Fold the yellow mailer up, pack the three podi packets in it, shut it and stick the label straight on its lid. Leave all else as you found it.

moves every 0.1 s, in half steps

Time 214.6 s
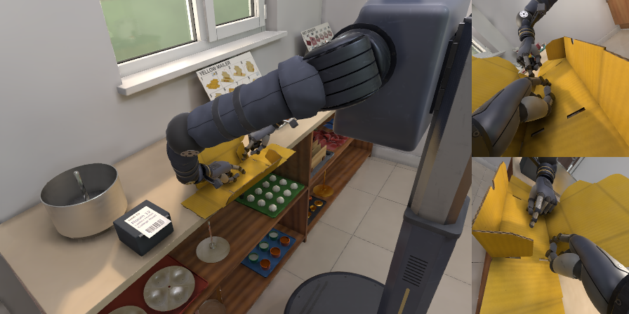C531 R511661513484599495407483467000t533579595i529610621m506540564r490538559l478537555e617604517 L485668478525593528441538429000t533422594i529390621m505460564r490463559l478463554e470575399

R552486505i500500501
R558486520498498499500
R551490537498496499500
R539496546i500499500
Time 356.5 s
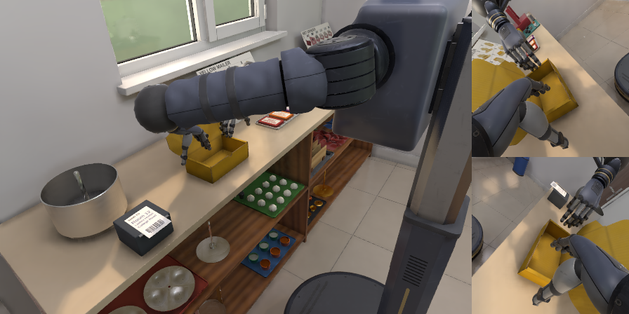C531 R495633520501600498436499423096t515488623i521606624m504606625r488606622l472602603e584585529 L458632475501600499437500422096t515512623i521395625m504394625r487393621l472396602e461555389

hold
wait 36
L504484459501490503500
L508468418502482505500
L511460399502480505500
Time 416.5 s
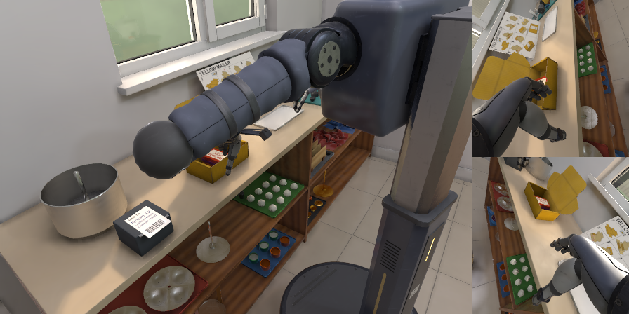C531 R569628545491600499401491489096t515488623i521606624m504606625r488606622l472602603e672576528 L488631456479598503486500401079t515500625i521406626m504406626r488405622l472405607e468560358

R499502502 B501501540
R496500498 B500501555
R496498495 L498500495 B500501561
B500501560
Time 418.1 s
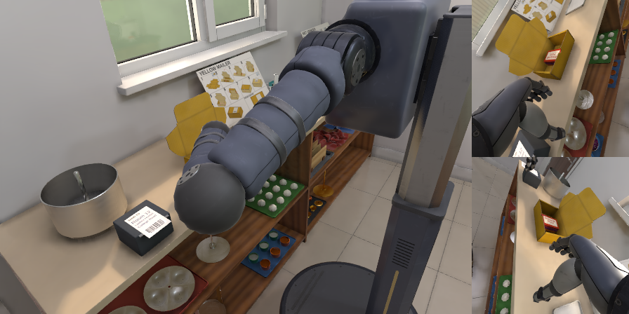C531 R538629536492600497407491463086t515495624i521593625m504598625r488598622l473594607e642576546 L475629435490600500522503402067t515495625i521413626m504412626r488412622l472413609e488565332

Rt500513500i500488500m500488500r500488500l500488503 L428484557511478472500t500491500i500511500m500512500r500511500l500512501
Rt500512500i500488500m500488500r500488500l500487501 L429484555513478473500t500491500i500504500m500505500r500505500l500505500
R496500495t500513500i500487500m500488500r500488500 L430484553513478473500t500492500i500505500m500506500r500505500l500504500
R465502476501500498500t500513500i500488500m500488500r500488500 L430484553513478473500t500499499m500502499r500504500
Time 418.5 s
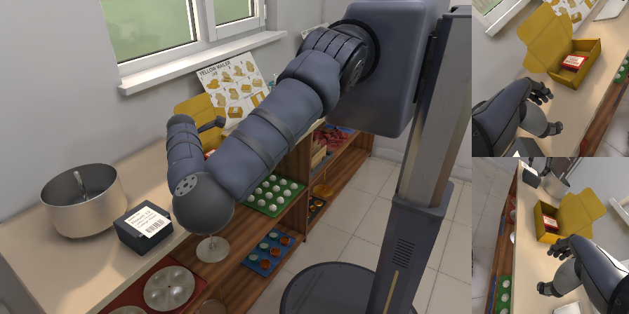C531 R536629535492600497407492463056t515510624i521579625m504584625r488584622l473578610e641576546 L460626448511599509538504408049t515485625i521421626m504421626r488420622l472420609e484576342

R430506457502500496500t500512500i500495500m500488500r500488500l499501499 L429486555513478473500t501490499i500510499m500506499
R412508448t500509500i500495500m500495500r500495500l500497500 L428488554512478474500t500499500i500502500m500501500
R411506445502500496500t500502500m500495500r500495500 L426488553512478474500t500486498i500506499m500504499
R415506447502500496500t500499500i500499500m500499500 L429486552513476473500t499502500i500497500m500499500
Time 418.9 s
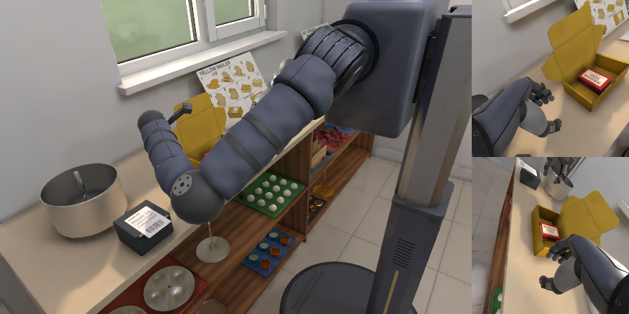C531 R520630525495600498407494463039t515520624i521573625m504576625r488576622l473576610e623588545 L447623459527594519552503414040t515480624i521426625m504424625r488423622l472421609e479584356

R415504447502500496500t501506499i500496499m500496499 L433486552513476473500
R416506445502500496500t500502500i499500500m500498500 L433486552512478474500
R416506445502500496500t501507499i500496499 L430486553510478473500
R415506447t500499500i500502500 L429488552510478473500
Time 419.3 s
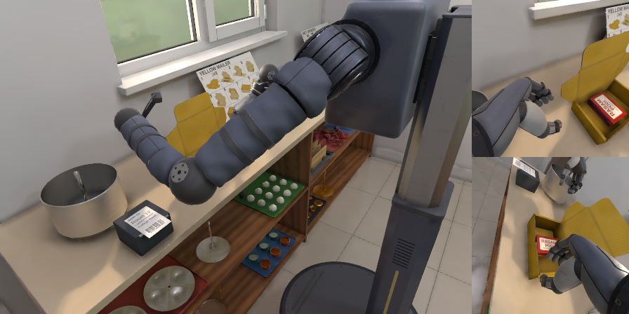C531 R499632512498600499407498463033t515524624i521570625m504573625r488574622l473575610e601595540 L430619473544583535567495426043t515482624i521424625m504424625r488423622l472421609e475587373

R416508450501500498500i500501500 L431488551512476474500
R421520457501500498500 L434490555512476474500
R427534467503500499500 L438498560511478476500
R438550485 L460522569506486485500
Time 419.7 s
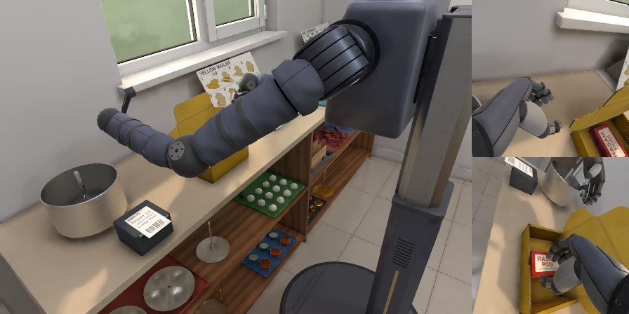C531 R482638503500600500407500463035t515522624i521572625m504573625r488574622l473575610e582597531 L417618486552570549576487437043t515482624i521424625m504424625r488423622l472421609e471584392

R453558499 L484544576504492493500
R477540506 L497534551
R494514503 L500512516499498502500
hold
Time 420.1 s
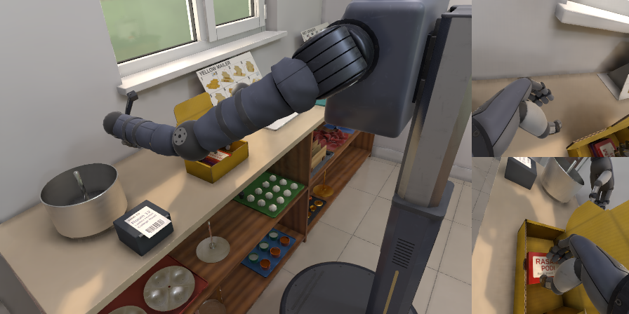C531 R477645504500600500407500463036t515522624i521572625m504573625r488574622l473575610e577598527 L416623495553569550577486438043t515482624i521424625m504424625r488423622l472421609e471583406

hold
hold
hold
L501502503
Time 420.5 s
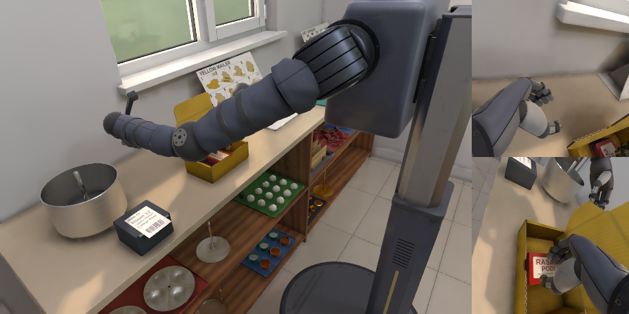C531 R477645504500600500407500463036t515522624i521572625m504573625r488574622l473575610e577598527 L416624494552569550577486438043t515482624i521424625m504424625r488423622l472421609e471583405

R499500502
R499500502
hold
hold
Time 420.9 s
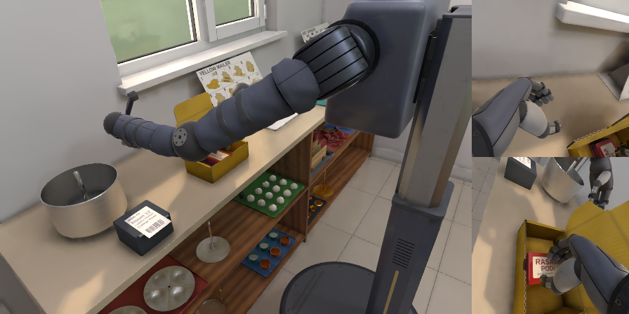C531 R477645504500600500407500463036t515522624i521572625m504573625r488574622l473575610e577598527 L416624494552569550577486438043t515482624i521424625m504424625r488423622l472421609e471583405

R503512499
R504524497 L504502502
R504526497 L515514506
R502520501 L529526513
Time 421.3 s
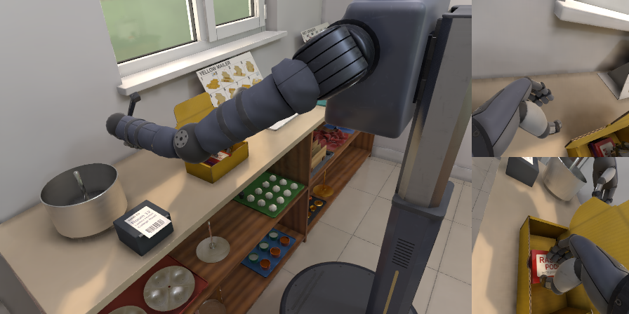C531 R477649504500600500407500463036t515522624i521572625m504573625r488574622l473575610e578599526 L418626495552569550577486438043t515482624i521424625m504424625r488423622l472421609e472584405

R500516500 L534532516
R500514500 L532528517
R502516501 L519518510
Rt500499501
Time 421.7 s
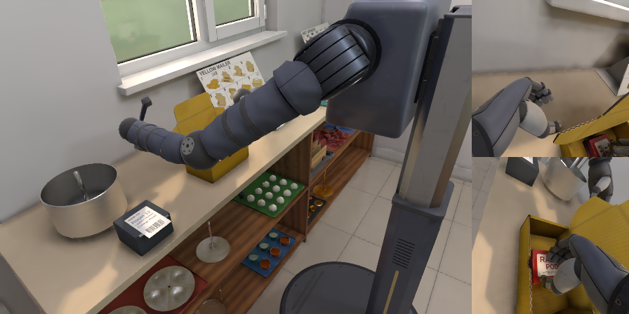C531 R477650504499600500407499463036t515521624i521572625m504572625r488574622l473575610e577599526 L424630498552569550577487438043t515482624i521424625m504424625r488423622l472421609e475588405

Ri500501501
hold
Rt499500501
Rt499500501
hold
L495502502
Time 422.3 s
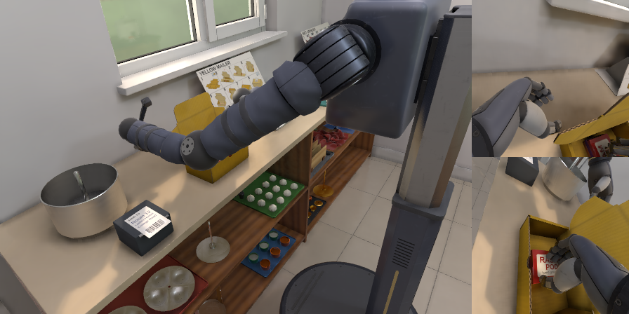C531 R477649504499600500407499463035t515522625i521572626m504572625r488574622l473575610e577599526 L424630498552569550577487438043t515482624i521424625m504424625r488423622l472421609e475588404

Rt499499500i501502500
hold
L499502502
hold
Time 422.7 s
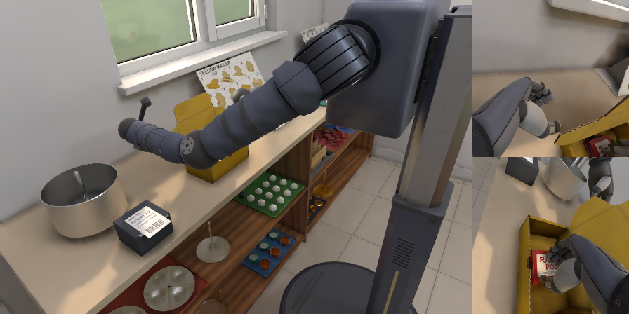C531 R477649504500600500407500463036t515521625i522573625m504572625r488574622l473575610e577599526 L423630498552569550577487438043t515482624i521424625m504424625r488423622l472421609e475588405

Rt499499500 L510500490
Ri500501500 L532498470
L550496463e512528418
R504516500i499501500 L552496471
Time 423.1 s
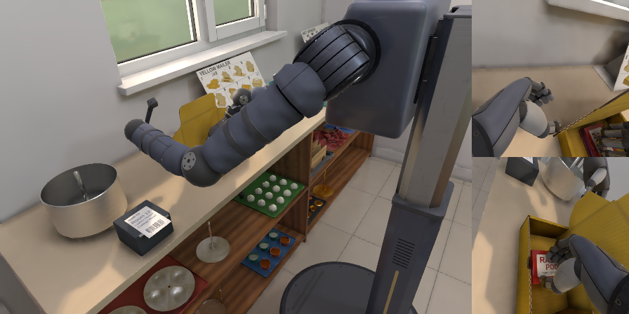C531 R477649504500600500407500463036t515521624i522572625m504572625r488574622l473575610e577599526 L430630493552569550578487439043t515482624i521424625m504424625r488423622l472421609e477592394

L548496487
Rt499499500 L545496501t501502500
Ri500502500 L541496513
L534498521
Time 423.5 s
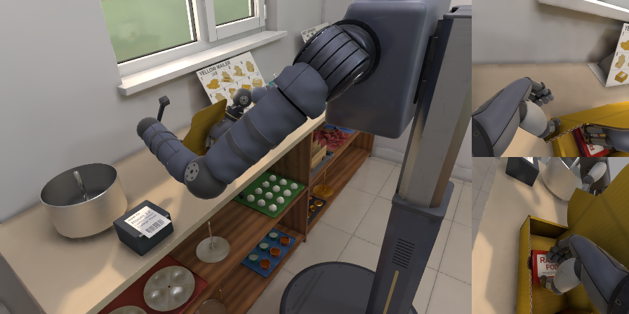C531 R477649504499600500407499463036t515521624i521573625m504573625r488574622l473575610e577600526 L439628492552569551578487438040t514479624i521424625m504424625r488423622l472421609e479595387

L523498521t501505501
L511502513t501507501
Rt501500500 Lt501508501
Rt501505500i500498500m500499500 Lt502509501
Rt501510499i500496500m500497500 Lt502510501
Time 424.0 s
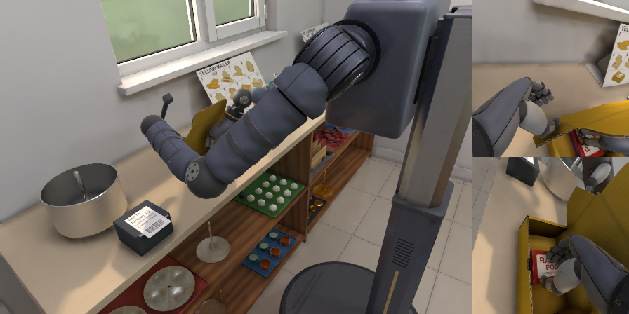C531 R477650504499600500407499463037t514520624i521573625m504572625r488574622l473575610e577600526 L442628494552569551578487438039t515478624i521424625m504424625r488423622l472421609e479596387

Rt502514498i500494499m500496499 L493504505t502511501
Rm500497499 L472504510t502512501
Rt501508499m500500499 L459502505503498506500t501511501
Rt501500500i500499500m500502500 L459498492513498518500
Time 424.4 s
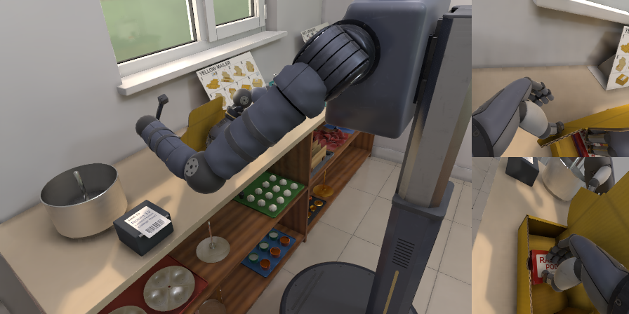C531 R477650504499600500407499463023t516531623i521569624m504569624r488574622l473575610e577600526 L437628495551569551578488438048t517487625i521424625m504424625r488423622l472421609e478595390

Rt500495501i500500501 L466496479521496525500t498503500
Rt499494501i500501501m500502501 L468496476522496526500t498500500
Rt499494502i500502501 L490500472517498523500t498498499
Rt499494502i500503501 L530510462512498516500t498497499
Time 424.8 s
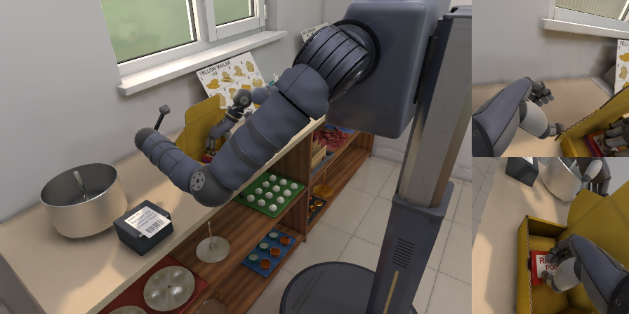C531 R477650504499600500407499463024t516530623i521568625m504571625r488574622l473575610e577600526 L432627489536569563579514440048t515487625i521424625m504424625r488423622l472421609e482598384

Rt499494502i500504501 L553516461507498508500t499497499
Rt499493501 L553516474t499498500
Rm500501500 L547512493
Rt499494501 L541510508
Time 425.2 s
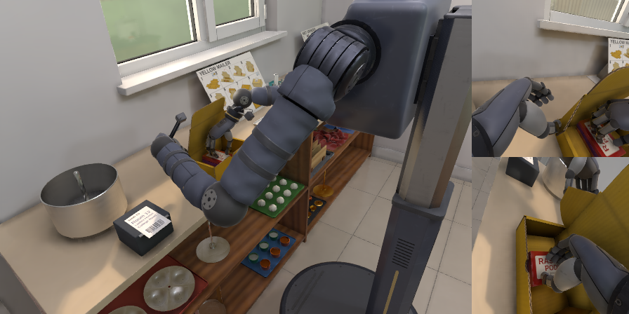C531 R477650504499600500407499463028t516527623i521569625m504571625r488574622l473575610e577600526 L443630484534568565579517441043t513481624i521424625m504424625r488423622l472421609e489602373

L536506522t501502501
L534502530499502497500
L522500526
L510498515498500499500t503503500
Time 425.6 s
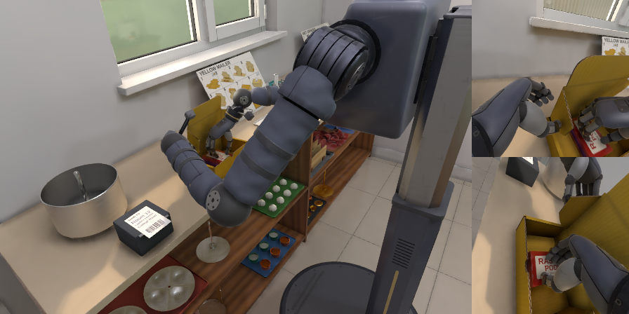C531 R477650504499600500407499463028t516527623i521569625m504572625r488574622l473575610e577600526 L449630489535569564579516440043t513482625i521424625m504424625r488423622l472421609e490604374

hold
hold
Lt503502500
L503502511497498496500t501495500i500504500m500505500r500506500l500505500
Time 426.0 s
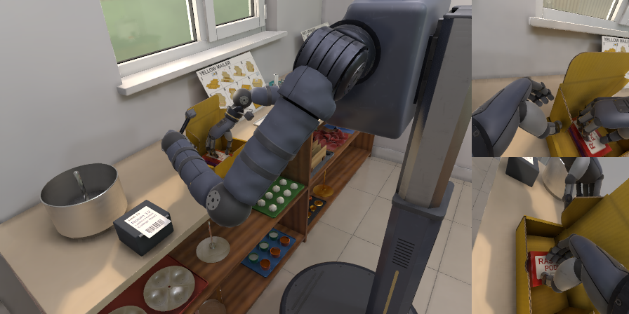C531 R477650504499600500407499463028t516527623i521569625m504572625r488574622l473575610e577600526 L449630489535569564579515440045t515484624i521424625m504424625r488423622l472421609e490604374

L513500523494494490500
L517500532492494489500i500504500r500506500l500505500
L512500536495496493500t501496500i500504500m500505500r500506500l500505500
L507500533496498495500t501496500i500504500r500506500l500505500
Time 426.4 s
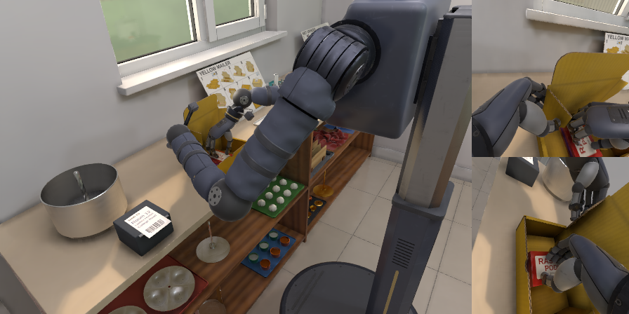C531 R477650504499600500407499463028t516527623i521569625m504572625r488574622l473575610e577600526 L452629495537569562581507443033t514478624i521430625m504430625r488431622l472428609e491606380

L503498529497500496500t501500500i500504500m500505500r500506500l501505500
L500500525497500496500t501502500i500504500m500505500r500500499l501505500
L498500521i500504500m500505500l500505500
L495500518i500504500m500505500l500505500
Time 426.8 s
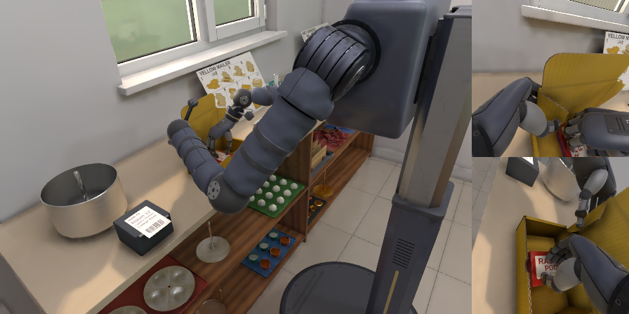C531 R477650504499600500407499463028t516527623i521569625m504572625r488574622l473575610e577600526 L452629500539569561582505442030t513480624i521434625m504436625r488433621l472434609e490606385

L497500514498500499500i500504500m500505500r500499500l500505500
L498500512i500504500m500505500l500505500
L496502512499500497500i500505500m500505500l500505500
Li500505500m500505500l500505500
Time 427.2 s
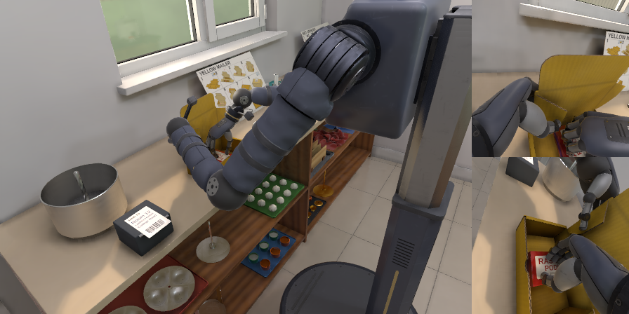C531 R477650504499600500407499463028t516527623i521569625m504572625r488574622l473575610e577600526 L452629502540569560581503442025t513481624i521440625m504441625r488432621l472440609e489605388

L497502505i500505500m500505500l500505500
L499502506498498499500i500505500m500500499l500506500
L499502506497498496500i500505500m500499500
Lt502496500i500501500m500501500r500499500
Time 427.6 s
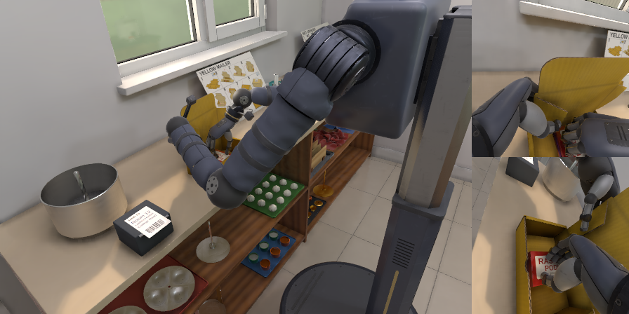C531 R477650504499600500407499463028t516527623i521569625m504572625r488574622l473575610e577600526 L451629503540569560582502443023t513481624i521444626m504442625r488432621l472446610e489605389

L498500504t502490499i500502499m500503500r500500501
Lt502484498i500504498m500505499r500501500
Lt502483497i500506497m500505498l501502499
Lt501488497i500507497r500502499l502503499
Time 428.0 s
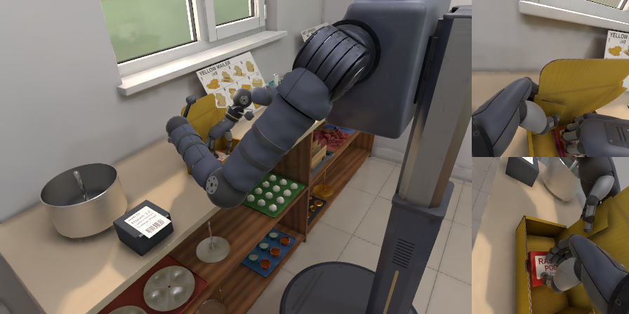C531 R477650504499600500407499463028t516527623i521569625m504572625r488574622l473575610e577600526 L452629503540569560582501443007t515469623i521447624m504446625r488433621l472447609e489605389

Lt500490498i499509498m501507498
Lt500495499i499507499m501505499
Lt500493498i499507498m500505498
Lt500496499i500503499m500503499l500501500
